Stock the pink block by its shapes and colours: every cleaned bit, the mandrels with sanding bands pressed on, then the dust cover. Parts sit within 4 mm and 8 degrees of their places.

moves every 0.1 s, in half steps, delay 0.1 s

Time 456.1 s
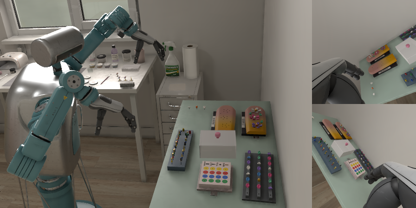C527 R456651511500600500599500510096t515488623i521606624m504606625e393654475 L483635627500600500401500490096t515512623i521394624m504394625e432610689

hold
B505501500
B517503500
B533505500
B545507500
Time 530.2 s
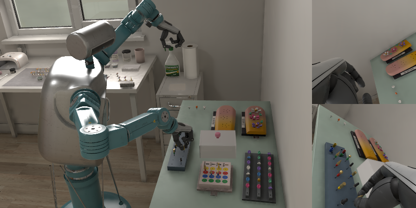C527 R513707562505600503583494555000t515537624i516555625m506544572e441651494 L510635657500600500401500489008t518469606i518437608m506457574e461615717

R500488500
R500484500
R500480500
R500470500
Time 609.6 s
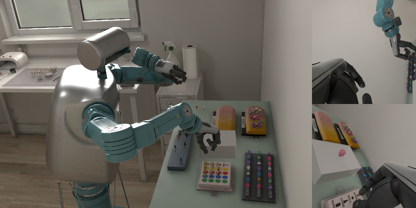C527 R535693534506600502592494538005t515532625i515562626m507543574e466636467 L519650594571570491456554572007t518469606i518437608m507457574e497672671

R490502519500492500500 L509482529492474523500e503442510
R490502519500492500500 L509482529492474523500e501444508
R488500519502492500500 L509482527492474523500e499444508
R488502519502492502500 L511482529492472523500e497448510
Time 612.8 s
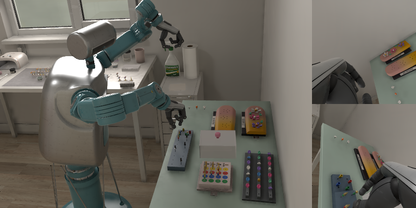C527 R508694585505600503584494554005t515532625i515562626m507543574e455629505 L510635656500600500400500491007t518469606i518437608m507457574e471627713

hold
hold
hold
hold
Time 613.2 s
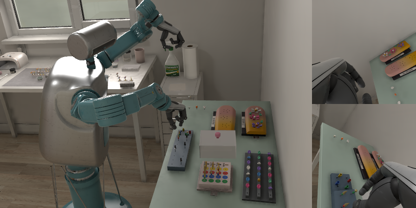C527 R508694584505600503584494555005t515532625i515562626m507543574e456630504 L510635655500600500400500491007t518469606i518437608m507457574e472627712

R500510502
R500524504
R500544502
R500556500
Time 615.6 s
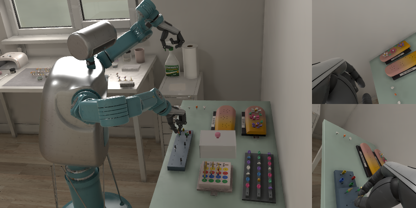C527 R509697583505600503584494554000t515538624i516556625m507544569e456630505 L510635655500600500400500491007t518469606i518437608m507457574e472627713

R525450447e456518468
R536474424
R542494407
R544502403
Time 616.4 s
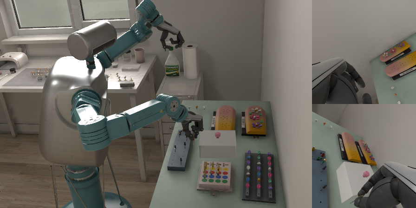C527 R525690548505600504584494554000t515538624i516556625m507544569e442644494 L510635655500600500400500491007t518469606i518437608m507457574e472627713

R542500405
R544500405
R539512415
R531534432
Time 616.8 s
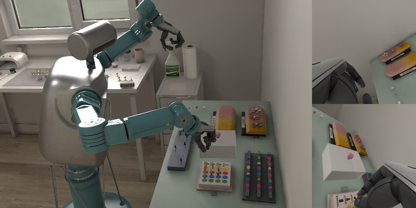C527 R533691530505600504584494554000t515538624i516556625m507544569e443645494 L510635655500600500400500491007t518469606i518437608m507457574e472627713

R521546455
R510542481
R502530498
R500516502
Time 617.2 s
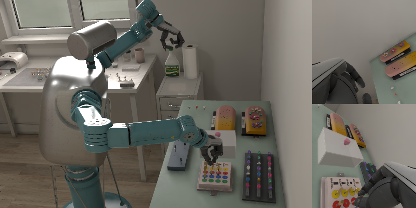C527 R537700522505600503584494555000t515538624i516556625m507544569e445646495 L510635655500600500400500491007t518469606i518437608m507457574e472627713

R500508500
R500504500500498500500
hold
hold
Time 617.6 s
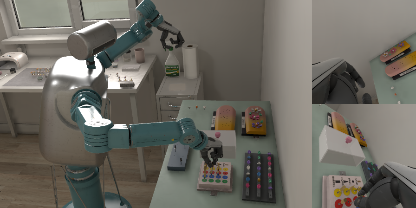C527 R537701522505600503583494555000t515538624i516556625m507544569e446646495 L510635655500600500400500491007t518469606i518437608m507457574e472627713

R500498500
R498500502
R497502506
R497506506
R500506504
R502506502
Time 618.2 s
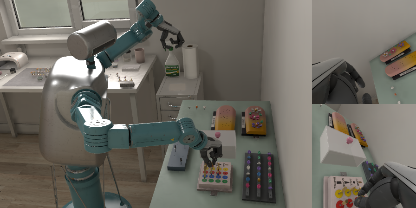C527 R536701523505600503583494555000t515538624i516556625m507544569e445646495 L510635655500600500400500491007t518469606i518437608m507457574e472627713

R502504502
R502504500
R502504500
R500504500
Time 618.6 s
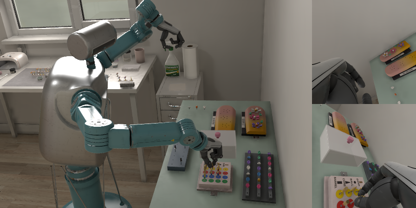C527 R536702524505600503583494555000t515538624i516556625m507544569e446646495 L510635655500600500400500491007t518469606i518437608m507457574e472627713

hold
R500502500
hold
hold
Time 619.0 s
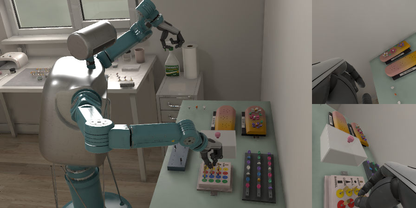C527 R537703524505600503583494555000t515538624i516556625m507544569e446646495 L510635655500600500400500491007t518469606i518437608m507457574e472627713

R500504500
R500510500
R500512500
R500510500t501503499i501497499
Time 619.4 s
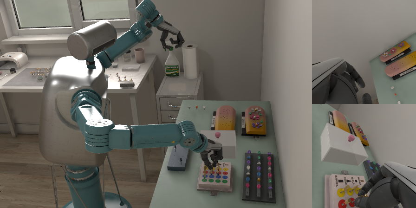C527 R537704524505600503583494555000t515538624i516556625m507544569e446646495 L510635655500600500400500491007t518469606i518437608m507457574e472627713

R500508500t500501500i500499500
Rt500499500i500501500
Rt500499500i500501500
Rt500498500i500502500
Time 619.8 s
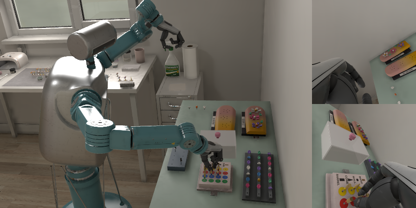C527 R537706523505600503583494555000t515537625i516557626m507544569e446647495 L510635655500600500400500491007t518469606i518437608m507457574e472627713

Rt500497500i499503500
Rt500497500i499504500
Rt500497500m500500502
R500492500
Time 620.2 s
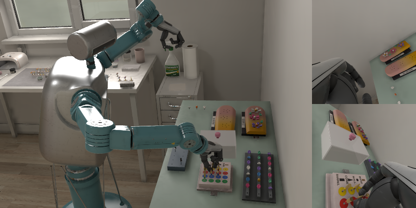C527 R537706524505600503583494555003t515534625i516560625m507544569e446647495 L510635655500600500400500491007t518469606i518437608m507457574e472627713

R498482500m500500502
R497466508m500500502
R496452519
R489460545m500500502
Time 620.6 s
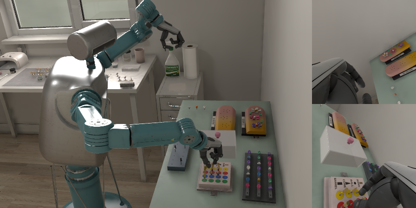C527 R536700525505600503583494555005t515533624i515561626m507544572e446646495 L510635655500600500400500491007t518469606i518437608m507457574e472627713

R480482575e496498498
R474496591e500492502
R472502594m500499501e507484505
R474500595e515478510
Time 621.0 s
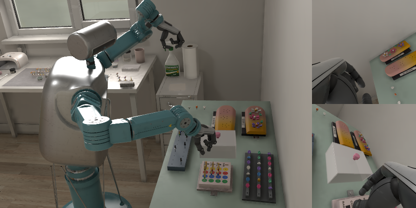C527 R532697541505600503583494555005t515533624i515561626m507544573e445644495 L510635655500600500400500491007t518469606i518437608m507457574e472627713

R474502595e522470516
R474502595
R474500595
R472502594
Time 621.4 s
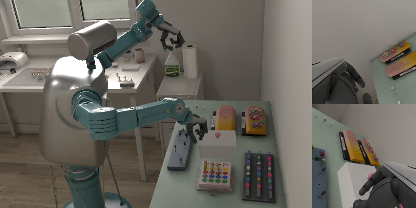C527 R526697564505600503583494555004t515533624i515561626m507543574e452635500 L510635655500600500400500491007t518469606i518437608m507457574e472627712

R474502593
R475502589
R476502581e543474542
R483502562
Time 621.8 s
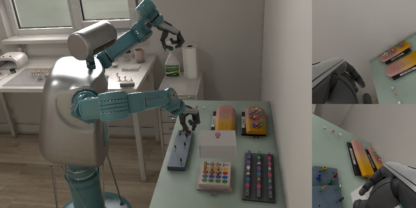C527 R520697583505600503583494555004t515533624i515561626m507543574e461626509 L510635655500600500400500491007t518469606i518437608m507457574e472627712

R489500543
R495500525
R497500512
R498500504
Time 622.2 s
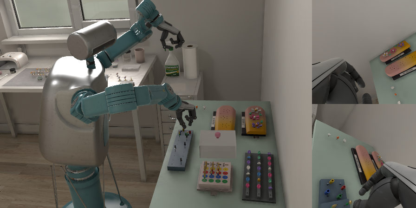C527 R519697589505600503583494555004t515533624i515561626m507543574e464625513 L510635655500600500400500491007t518469606i518437608m507457574e472627713

hold
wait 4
R500500498
hold
hold
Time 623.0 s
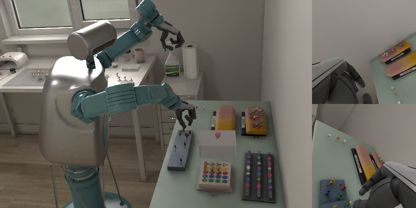C527 R518697589505600503583494555004t515533624i515561626m507543574e465625513 L510635655500600500400500491007t518469606i518437608m507457574e472627713

hold
R500510500
R500522500
R500538500
R500548500
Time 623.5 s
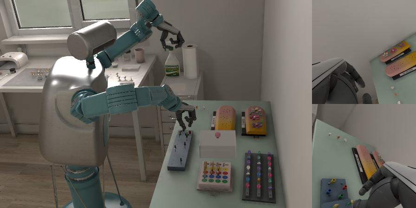C527 R518699589505600503583494555004t515533624i515561626m507543574e465626513 L510635655500600500400500491007t518469606i518437608m507457574e472627713

R502542500
R502530500t500503500i500497500
R500516500t500505500i501495500
R500506500t500505500i501494500
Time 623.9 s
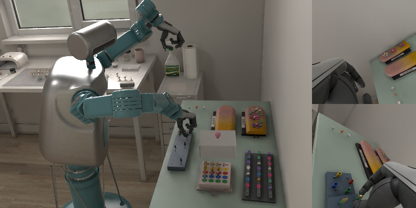C527 R519709589505600503583494555003t515534625i516560626m507543574e469631514 L510635655500600500400500491007t518469606i518437608m507457574e472627713

R500502500t500505500i501494500
Rt500505500i500494500
Rt500501500i500497500
Rt501504498i501495498m500500499
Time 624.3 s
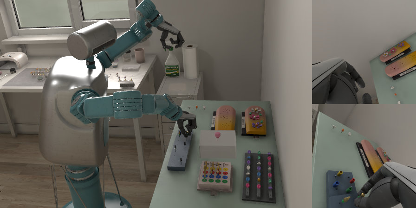C527 R519709589505600503583494555000t515538625i516555626m507543574e469631514 L510635655500600500400500491007t518469606i518437608m507457574e472627713

Rm500500497
R500498500t501508498i501494498
R500494500t500507499m500500497
R500490500
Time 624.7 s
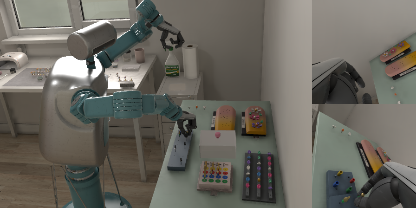C527 R519709589505600503583494555000t515539624i516554626m507543571e469630514 L510635655500600500400500491007t518469606i518437608m507457574e472627713

R500486500i501493498m500500498
R500484500
R500480500
R500468500
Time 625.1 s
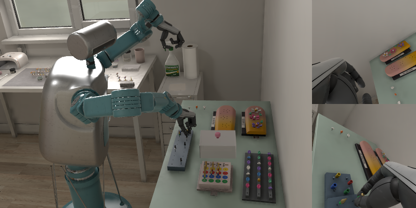C527 R519706589505600503583494555000t515539625i516554626m507543569e468629514 L510635655500600500400500491007t518469606i518437608m507457574e472627713

R502456498
R506444477
R513442452e452492467
R520462425e449518453
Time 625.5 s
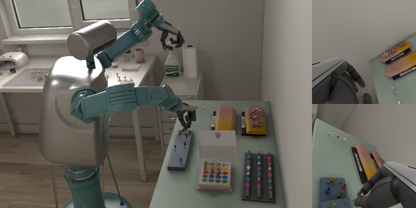C527 R519695586505600503583494555000t515539625i516554626m507543569e460624510 L510635655500600500400500491007t518469606i518437608m507457574e472627713

R526486405e450540447
R529498396e452550449
R527500395
R527502397
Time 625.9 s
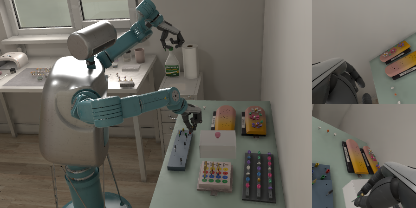C527 R524692568505600504583494555000t515539625i516554626m507543569e452631502 L510635655500600500400500491007t518469606i518437608m507457574e472627713

R529502396
R529500394
R527500395
R527500397
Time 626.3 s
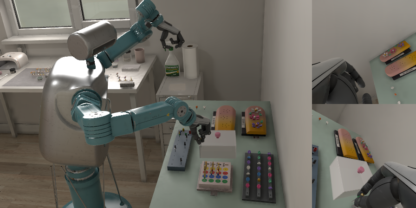C527 R531692543505600504583494555000t515539625i516554626m507543569e445642495 L510635655500600500400500491007t518469606i518437608m507457574e472627713

R529500396
R529500396
R527504399
R523522415
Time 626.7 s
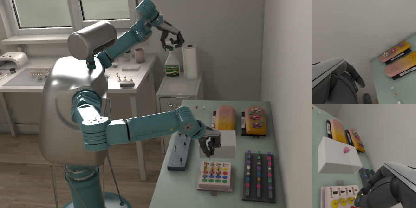C527 R536692524505600504583494555000t515539625i516554626m507543569e445644495 L510635655500600500400500491007t518469606i518437608m507457574e472627713

R517540436
R510544465
R503538488
R500524500
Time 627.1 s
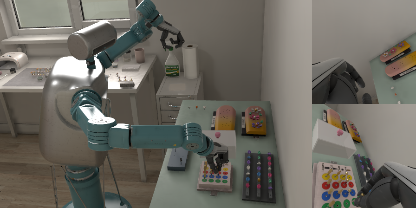C527 R540699509504600504583494555000t515539625i516554626m507543569e448645496 L510635655500600500400500491007t518469606i518437608m507457574e472627713

R500514502
hold
hold
hold
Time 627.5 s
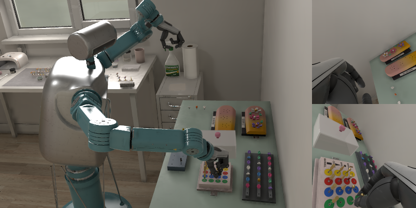C527 R540703509505600503583494555000t515539625i516554626m507543569e449646496 L510635655500600500400500491007t518469606i518437608m507457574e472627712

R500500502
R500504504
R501506506
R502506504
R502506502
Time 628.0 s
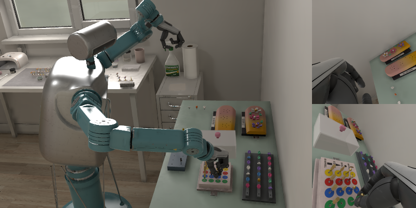C527 R540703510505600503583494555000t515539625i516554626m507543569e449646496 L510635655500600500400500491007t518469606i518437608m507457574e472627712

R502504500
R502504500
R502504500
R500504500
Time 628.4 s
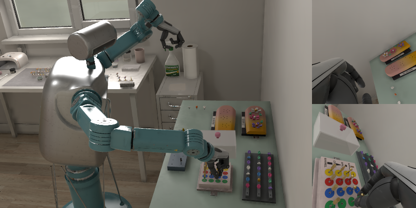C527 R540704510505600503583494555000t515539625i516554626m507543569e450646496 L510635655500600500400500491007t518469606i518437608m507457574e472627712

hold
hold
hold
R500506500
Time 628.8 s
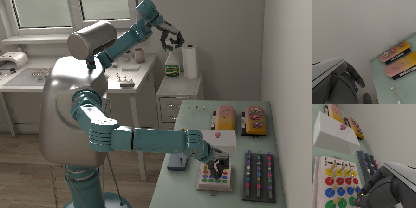C527 R540705510505600503583494555000t515539625i516554626m507543569e450646496 L510635655500600500400500491007t518469606i518437608m507457574e472627712

R500510500
R500512500
R498510502t501505499i501496499m500500499
R498508502t500502500i500498500m500500499
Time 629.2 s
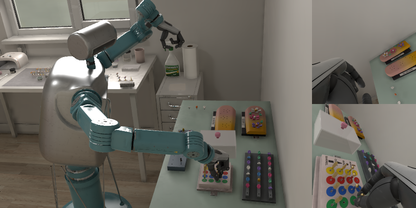C527 R540707510505600503583494555000t515539625i516554626m507543569e450647496 L510635655500600500400500491007t518469606i518437608m507457574e472627712

R500504500t500499500i500501500m500500501
Rt500498500m500500501
Rt500498500i500502500
Rt500497500i500502500
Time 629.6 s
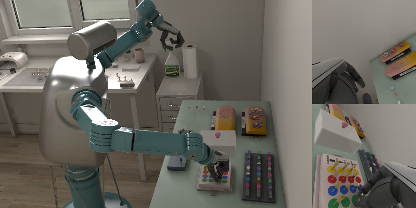C527 R540708511505600503583494555000t515537625i516556626m507543569e450647496 L510635655500600500400500491007t518469606i518437608m507457574e472627712

Rt500495499i499505499
Ri499505499m500500503
R500490500m500500502
R500478500m500500502
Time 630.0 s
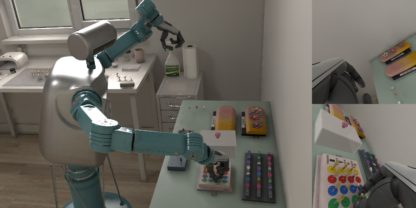C527 R540708511505600503583494555003t515533625i516559625m507543570e450647496 L510635655500600500400500491007t518469606i518437608m507457574e472627712

R496458504t501500500m499500502
R493442513
R485450544m500500502
R472472577m500500501
